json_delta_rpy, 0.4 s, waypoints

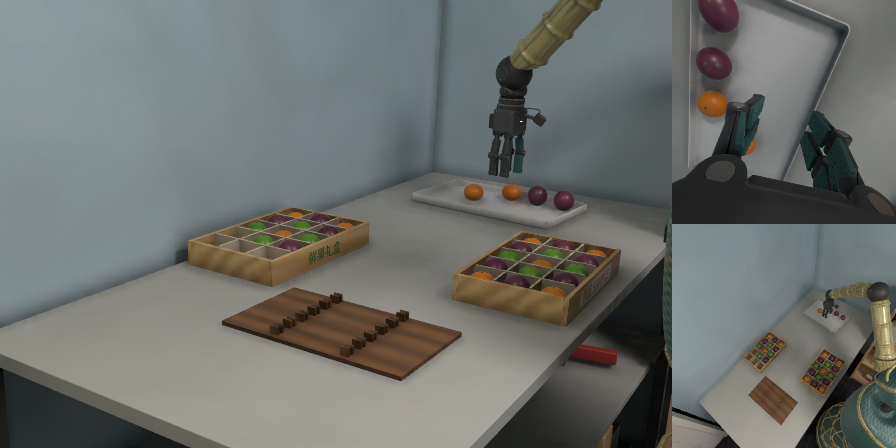R 667 -650 898, 0 1 -100, 15 99 1, 60. Base. Camera 51 1333 1321, 46 -84 -28, -87 -49 3

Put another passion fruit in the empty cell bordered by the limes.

{"arm": {"position": {"x": -52.1, "y": -121.3, "z": -14.2}, "rotation": {"roll": -0.7, "pitch": -0.1, "yaw": -0.6}}}
